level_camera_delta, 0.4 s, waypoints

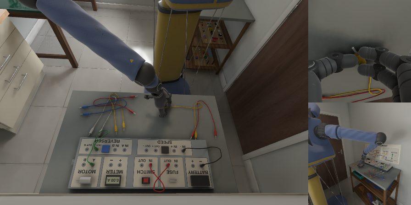R 132 782 435, 37 93 8, 20 -16 97, 0, tips 0 -15 159, 15 8 162, -15 8 157. Base. Camera 793, 7 86 51, 100 -8 0

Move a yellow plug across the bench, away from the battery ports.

R500500500500500500508t500496500i500505500m500504500
